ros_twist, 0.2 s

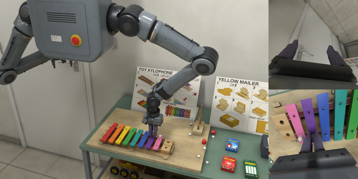R 141 -309 75, 0 0 -100, 0 100 0, 13. L 348 365 313, 39 27 -88, -57 82 0, 94. Base. Camera -972 -651 944, 83 33 -46, 36 -93 -3

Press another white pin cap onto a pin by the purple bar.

right_twist: {linear: {x: 0.000, y: 0.000, z: 0.000}, angular: {x: 0.00, y: 0.00, z: 0.00}}
right_gripper: {position: 0.023}
left_twist: {linear: {x: 0.000, y: 0.000, z: 0.000}, angular: {x: 0.00, y: 0.00, z: 0.00}}
left_gripper: {position: 0.094}
cmd_vel: {linear: {x: 0.000, y: 0.000}, angular: {z: 0.00}}
